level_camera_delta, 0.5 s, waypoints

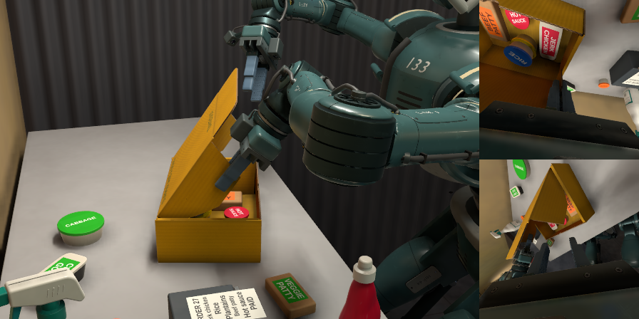R 27 351 1144, -17 76 -62, 36 64 68, 40. L -26 425 873, -60 80 1, 4 3 -100, 2. Base. Camera 577, 0 40 92, 100 0 0

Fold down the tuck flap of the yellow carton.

R490486504464504475500 L500501500501501498498 B500500500
